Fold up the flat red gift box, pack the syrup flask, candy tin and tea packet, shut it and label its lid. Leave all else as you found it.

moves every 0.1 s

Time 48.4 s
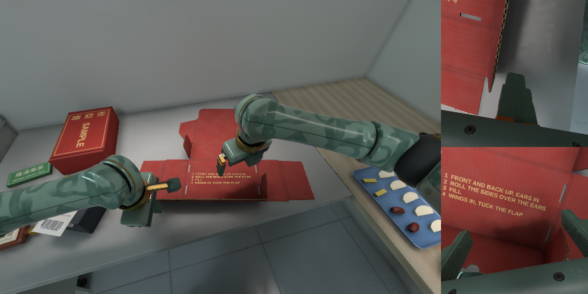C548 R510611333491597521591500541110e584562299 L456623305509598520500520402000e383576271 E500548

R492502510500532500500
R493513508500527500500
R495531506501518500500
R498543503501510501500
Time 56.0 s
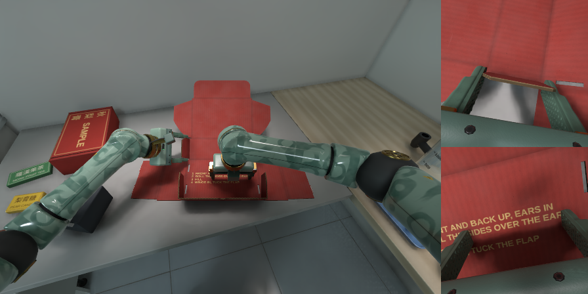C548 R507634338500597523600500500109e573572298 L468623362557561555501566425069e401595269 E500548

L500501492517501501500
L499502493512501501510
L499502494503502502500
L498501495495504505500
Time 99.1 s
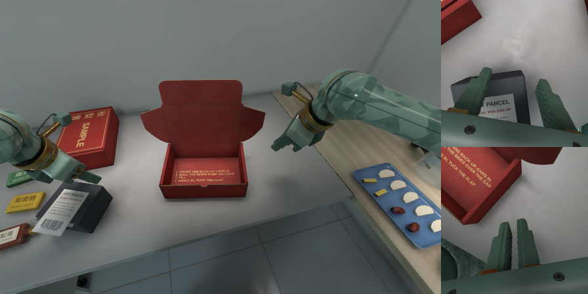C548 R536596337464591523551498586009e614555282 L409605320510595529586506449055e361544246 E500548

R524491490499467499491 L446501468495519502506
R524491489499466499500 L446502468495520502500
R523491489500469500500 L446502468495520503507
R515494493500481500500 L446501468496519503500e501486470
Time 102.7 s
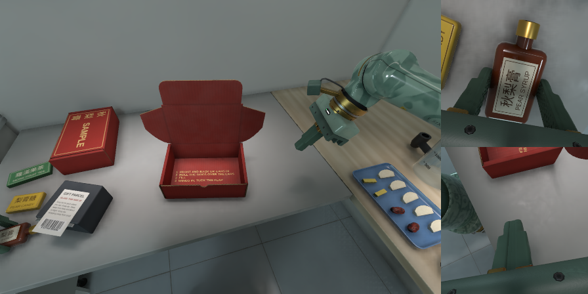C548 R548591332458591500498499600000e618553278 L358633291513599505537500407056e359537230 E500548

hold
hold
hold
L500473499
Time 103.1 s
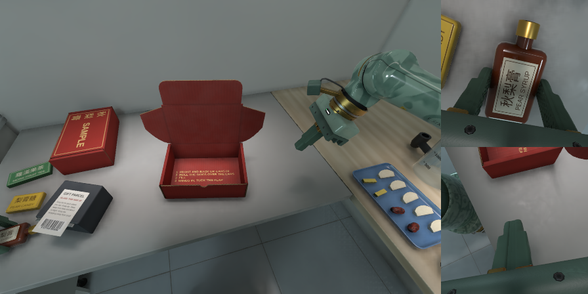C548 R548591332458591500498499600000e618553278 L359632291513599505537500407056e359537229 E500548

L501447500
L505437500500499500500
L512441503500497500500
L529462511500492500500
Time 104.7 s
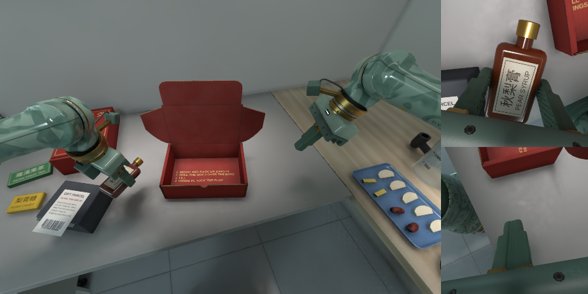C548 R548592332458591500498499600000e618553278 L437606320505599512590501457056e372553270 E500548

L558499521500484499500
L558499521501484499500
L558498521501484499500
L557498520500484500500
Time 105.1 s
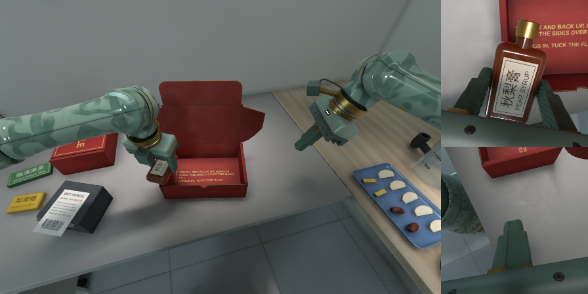C548 R548592332458591500498499600000e618553278 L462606330502599513598501480056e392555291 E500548

L557500520500484500500
L552507519501484499500
L545513516501486499500e545510516
L525510509501491499500e526509508
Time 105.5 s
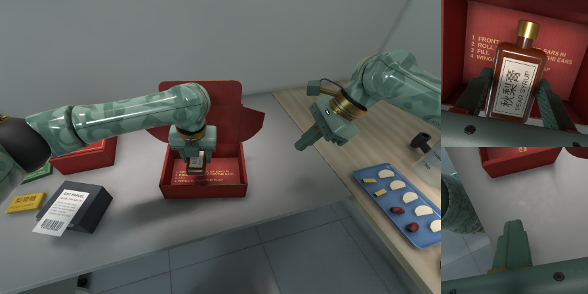C548 R548591332458591500498499600000e618553278 L483610337499599514600501501056e414556302 E500548

L508504503
hold
hold
hold
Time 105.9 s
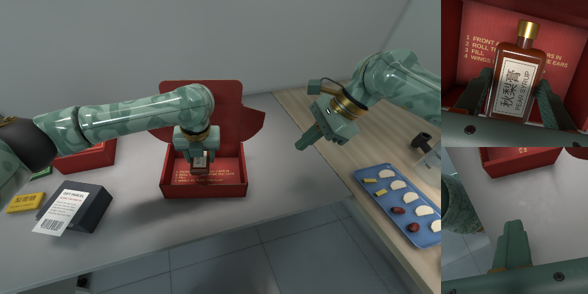C548 R548591332458591500498499600000e618553278 L483610337499599514600500503056e417556303 E500548

hold
L500519499
L500538499
L500543499
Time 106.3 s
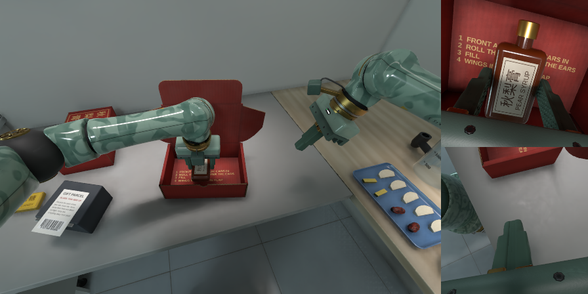C548 R548591332458591500498499600000e618553278 L483618338499599514600500503056e417561302 E500548

L500537499
L499530499
L499521499
L500511499
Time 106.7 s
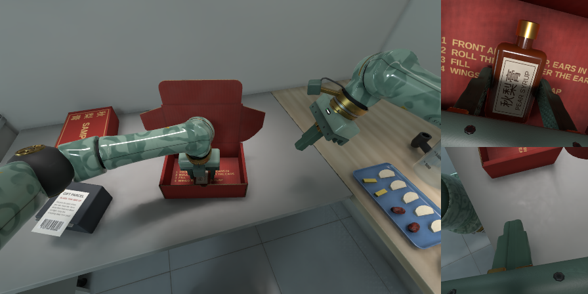C548 R548591332458591500498499600000e618553278 L483632337499599514600500503056e419569299 E500548

L500504499500500500510
L500500499500500500508
hold
hold
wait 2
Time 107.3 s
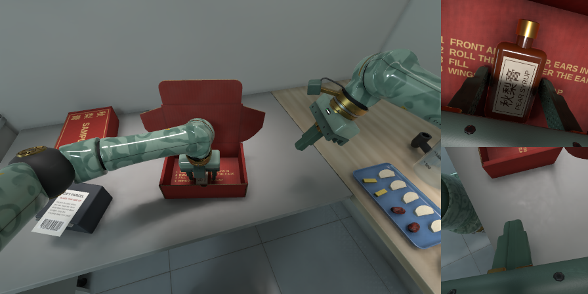C548 R548591332458591500498499600000e618553278 L483632337499599514600500503064e419570299 E500548

L500472500
L500445500
L497436500
L491441498499500500500
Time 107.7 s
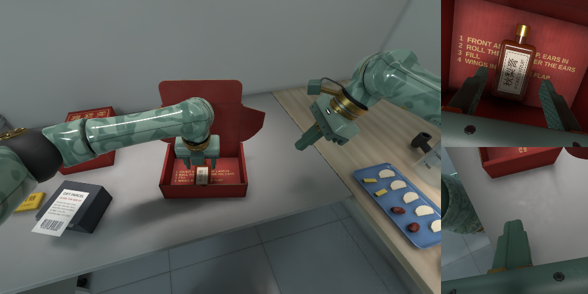C548 R548591332458591500498499600000e618553278 L483618337500599515600500503064e416559302 E500548

L470460494498499500500
L449481489498498500505
L438495487498498500500
L435500487497498500505e448501469
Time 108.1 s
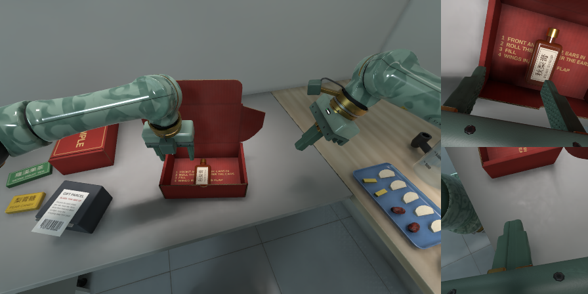C548 R548591332458591500498499600000e618553278 L465604334500599513600500505069e399552297 E500548

L435501487
L436501486498498501504
L437501486497498500500
L436502486497498500505
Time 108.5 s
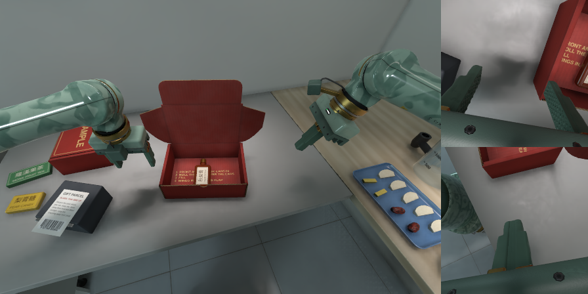C548 R548591332458591500498499600000e618553278 L441604329500599510600500507078e379551281 E500548

L436501486498498500500
L437501486498498501505
L437501487498498501500
L437501487497498500504
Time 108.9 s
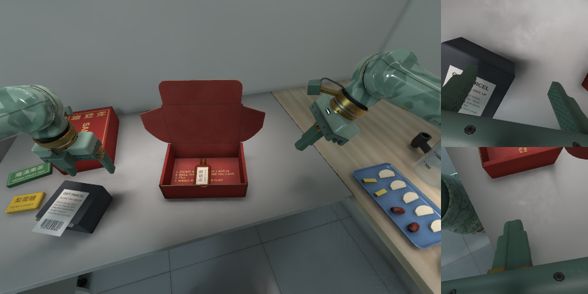C548 R548591332458591500498499600000e618553278 L413605324500600507600500510088e367548262 E500548

L437501487497498500500
L437501487498498500505
L438501486498498500500
L438501486498498501505
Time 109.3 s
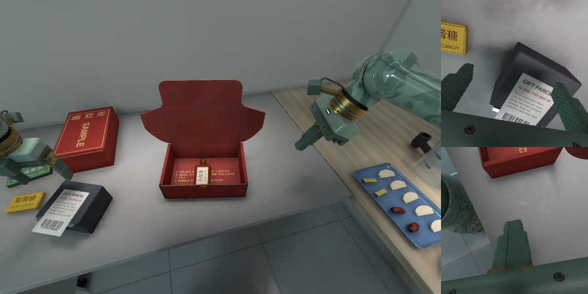C548 R548591332458591500498499600000e618553278 L383605318500600503599499513097e361543247 E500548

L437501487498498501500
L441504488498498500508
L452519490498498500500
L467533492
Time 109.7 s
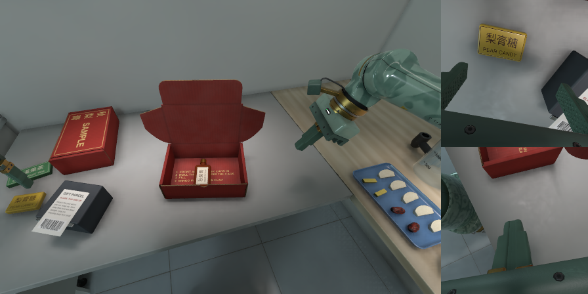C548 R548591332458591500498499600000e618553278 L358609313501600500599499516110e360541242 E500548

L484526496
hold
L501501500500499501500
hold
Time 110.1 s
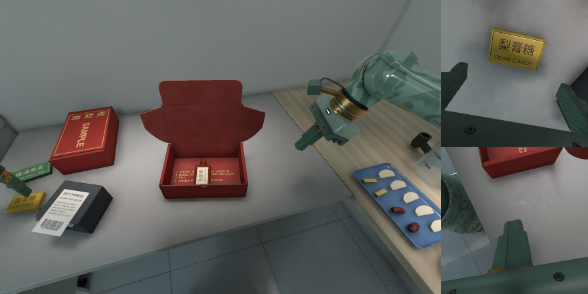C548 R548591332458591500498499600000e618553278 L354616312500600500599500517110e360542242 E500548

hold
hold
hold
L498513506
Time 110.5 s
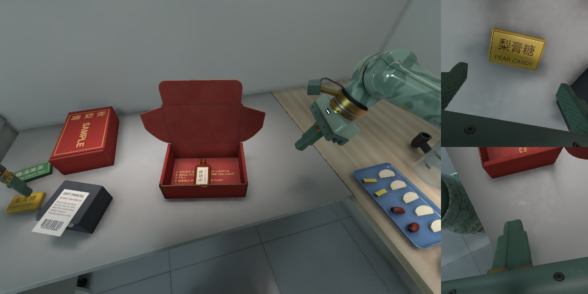C548 R548591332458591500498499600000e618553278 L354616312500600500599500517110e360543242 E500548

L496527512500499500500
L497531511
L499528507500499500500
L500524502
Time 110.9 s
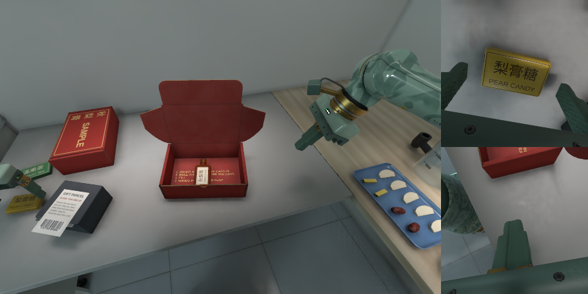C548 R548591332458591500498499600000e618553278 L352629316500600500598500519110e362548249 E500548

L500519500
L500511500
L500503500
hold
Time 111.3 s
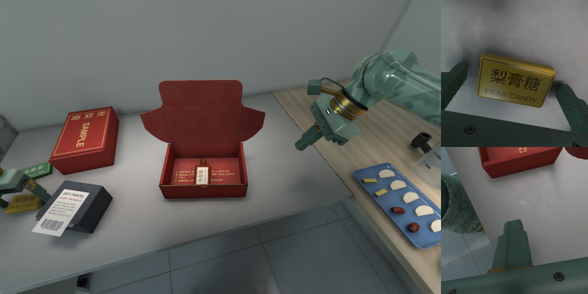C548 R548591332458591500498499600000e618553278 L352633316500600500598500519110e363551251 E500548

L500499499500500500471
hold
hold
hold
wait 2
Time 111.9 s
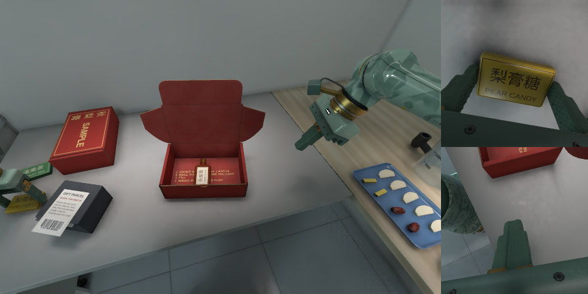C548 R548591332458591500498499600000e618553278 L352633316500600500598500518084e363551250 E500548

L500474500
L500448500
L503437500500501500500
L510442502500504500500
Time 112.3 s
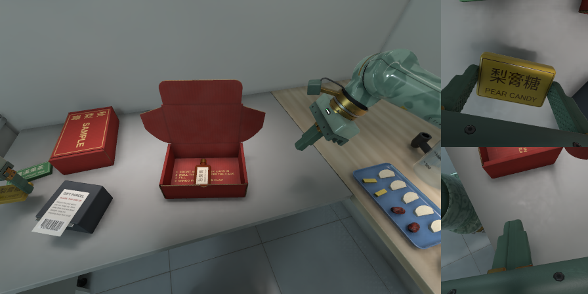C548 R548591332458591500498499600000e618553278 L353616316500600500598500518084e361545247 E500548

L529460507500511500500
L548482510500519500500
L558494512499524500500
L560498512499525499500e505503519
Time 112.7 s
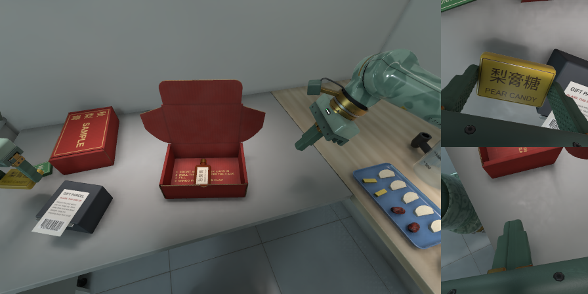C548 R548591332458591500498499600000e618553278 L370606320499600500600501493084e362544249 E500548

L561499512500525499500e507505523
L561499512500526499500e510509527
L561500512500527499500e513511530
L560499512500526499500e515510532
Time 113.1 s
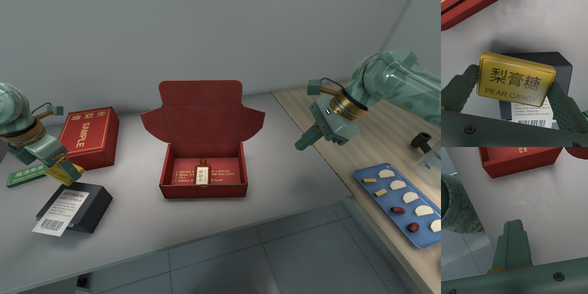C548 R548591332458591500498499600000e618553278 L397606325500600500590500456084e366548260 E500548

L559499511500526500500
L560500512500527500500
L560500512500527499500
L560499511500526499500
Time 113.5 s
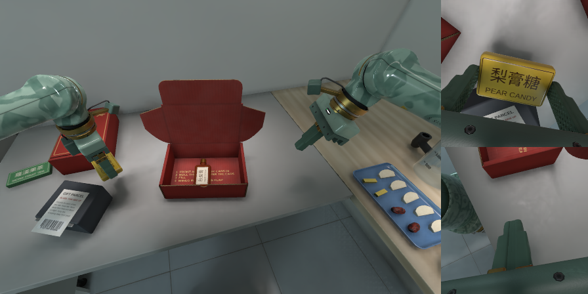C548 R548591332458591500498499600000e618553278 L423605330500600500565500424084e376552276 E500548

L559499511500525500500
L560499511500525500500
L561499512500525499500
L559501511500525499500
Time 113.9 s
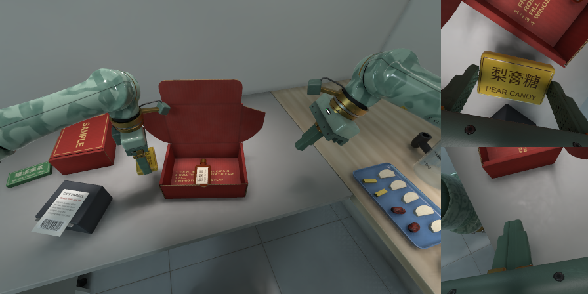C548 R548591332458591500498499600000e618553278 L445605334499600499536500407084e392555291 E500548

L554508510501524499500
L545514508501521499500
L527511504501513499500
L508503502501504500500
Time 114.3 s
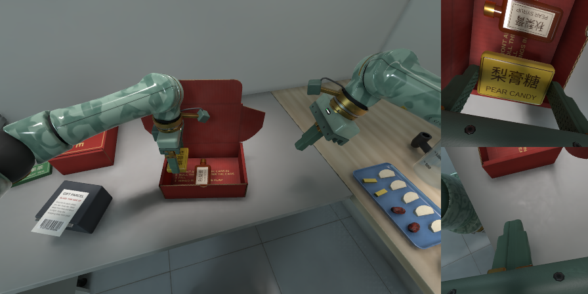C548 R548591332458591500498499600000e618553278 L467609338500600499504499400084e407559299 E500548

hold
L499500499
L500503499
L499519499
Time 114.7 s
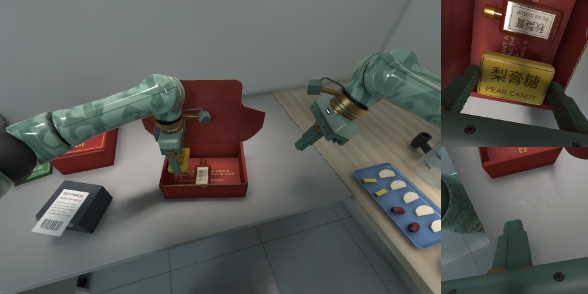C548 R548591332458591500498499600000e618553278 L468610339500600500502500400084e408560299 E500548

L499537499
L499542499
L500538499
L499529499e505520492
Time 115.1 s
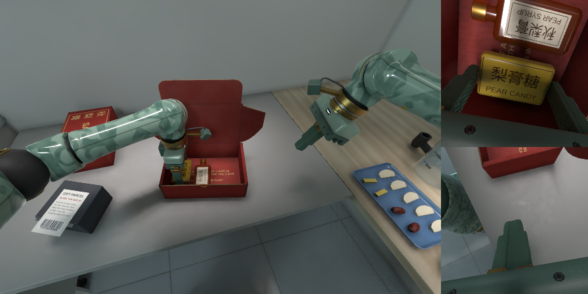C548 R548591332458591500498499600000e618553277 L467626339500600500502500400084e410569296 E500548

L499522499
L500511499
L500504499500500500510
L500503499499500500508
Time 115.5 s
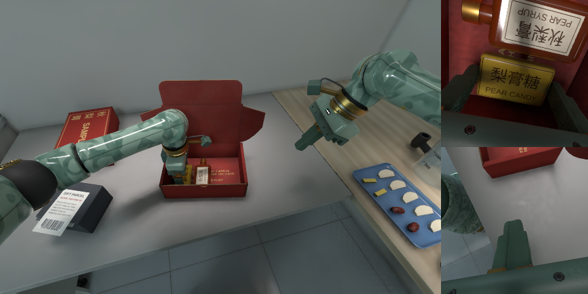C548 R548591332458591500498498600000e618553278 L467632339500600500502500400086e411573295 E500548

hold
hold
hold
hold
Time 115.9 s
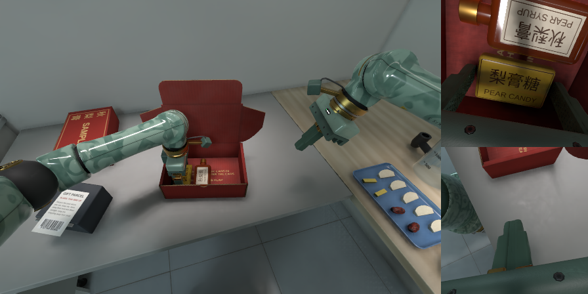C548 R548591332458591500498499600000e618553278 L467633339500600500502500400093e411573294 E500548

hold
R522499486499501495500 L500474500500500500497
R544498472499502490500 L500448500500500500497
R553497466500502489500 L499438500
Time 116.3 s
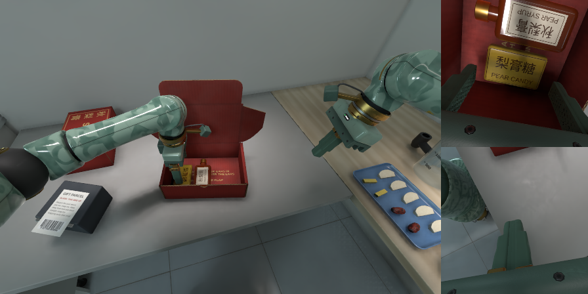C548 R557591326464593500499499600000e623550271 L467622339500600500502500400090e409568296 E500548

R550498468499501489500 L494442499500499500500
R531499480 L475458499500497499500
R511499493499500497500 L455476499500495499500
L443490499500493498500
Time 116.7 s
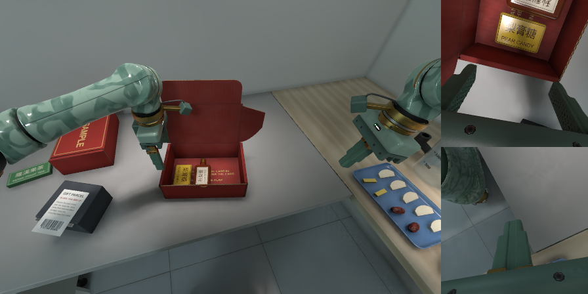C548 R571591318474597500500500600000e629546261 L457604338501600501506500400090e399556296 E500548

L440497498500492498497
L440500497500493498500
L440500497500493498500
L440500497501493498500
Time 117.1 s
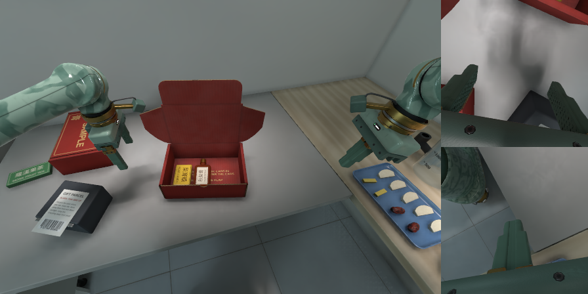C548 R571590318474597500500500600000e629546261 L428603338505600501519500402087e382555283 E500548

L440500497501493499496
L440500497500492499500
L441501497500492498500
L440500498501493498500
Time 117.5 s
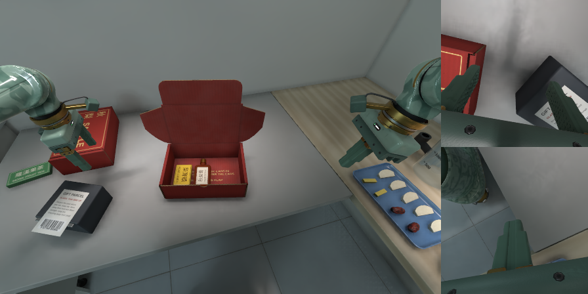C548 R571590318474597500500500600000e629546261 L402604337508600503530500405083e372553270 E500548

L440500497501493499495
L440500497500492499500
L441500498500493498500
L441500498501493498500
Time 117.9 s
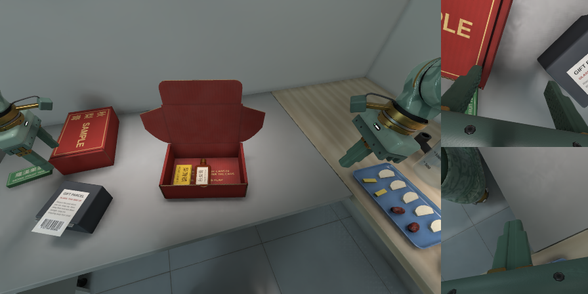C548 R571590318474597500500500600000e629546261 L379604336510599504539500408078e367551262 E500548

L441500497501493499496
L440500497501492499500
L446500498501493499500
L467501498500496500500
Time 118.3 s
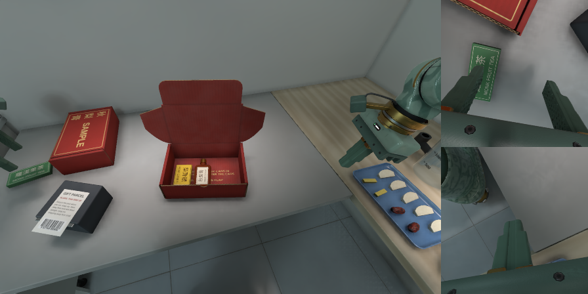C548 R571590318474597500500500600000e629546261 L352604335513599507549500413074e367550262 E500548

hold
hold
L501499500
L500499500500500500500
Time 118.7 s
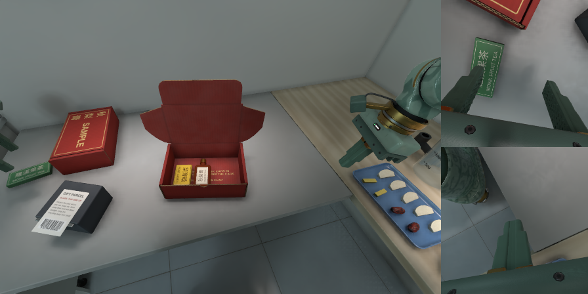C548 R571590318474597500500500600000e629546261 L351604335512599507549500413074e367550263 E500548

hold
B500503499
B500514496
B500527493
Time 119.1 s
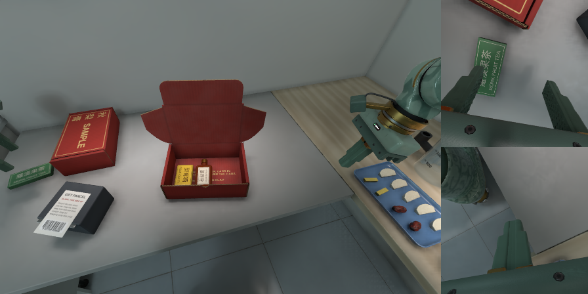C548 R570591318474597500500500600000e629546262 L351603335512599507549500413074e367550262 E500548

B500536492
B501539491
B501534492
L502499500 B500523494
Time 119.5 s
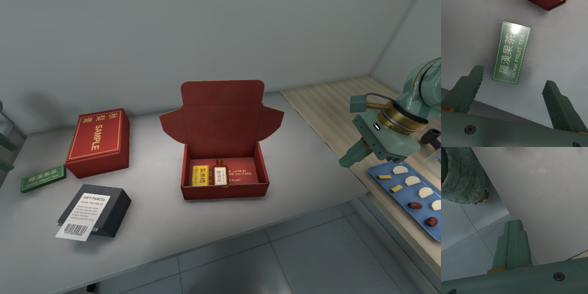C548 R571590318475597500500500600000e630546261 L352604335512599507549500413074e368550263 E500548

hold
hold
hold
hold
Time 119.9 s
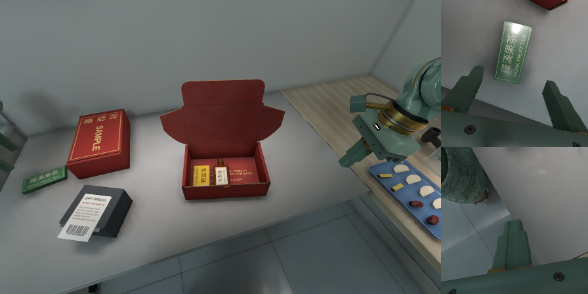C548 R570591318474597500500500600000e629546261 L351604335512599507549500413074e367550263 E500548

hold
R499499499
hold
hold
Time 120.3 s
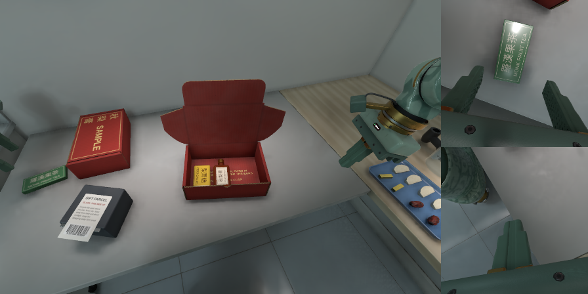C548 R571590318474597500500500600000e629546261 L351604335512599507549500413074e367550263 E500548

hold
L503500502
L519504512
L534510521
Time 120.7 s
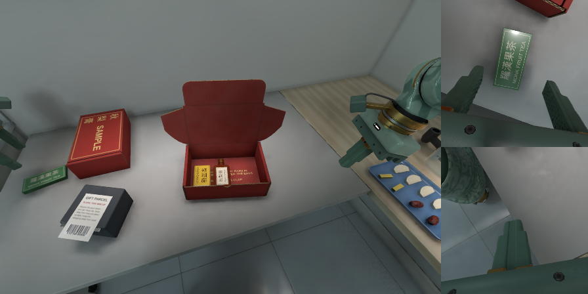C548 R571590318474597500500500600000e629546261 L357605339512599507549500413074e368551264 E500548

L532526520
L520537512500499500500
L508527504
L502509500
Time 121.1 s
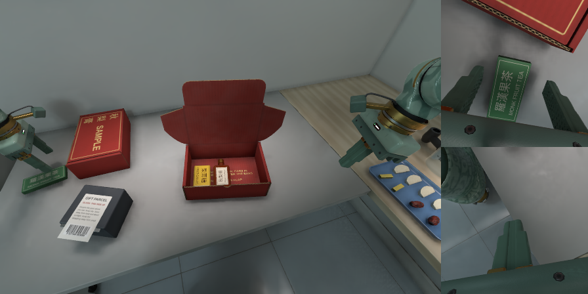C548 R571590318474597500500500600000e629546261 L364617343512599506550499413074e372556269 E500548

hold
hold
L496481498
L490465494
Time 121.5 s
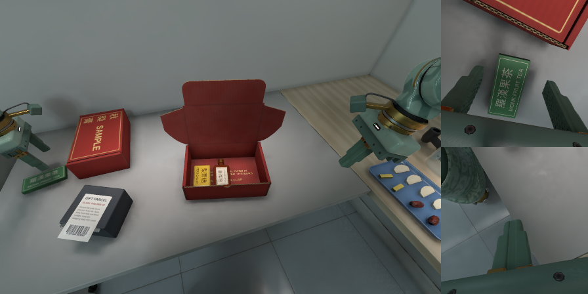C548 R571590318474597500500500600000e629546261 L363611342512599507550500413074e372555268 E500548

L478472484
L469493478500501500500
L473518481
L484532489500501500500
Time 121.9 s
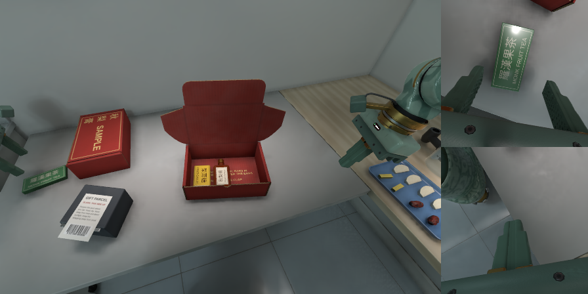C548 R571590318474597500500500600000e629546261 L353610336512599507549500413074e368553263 E500548

L494525495
hold
hold
hold
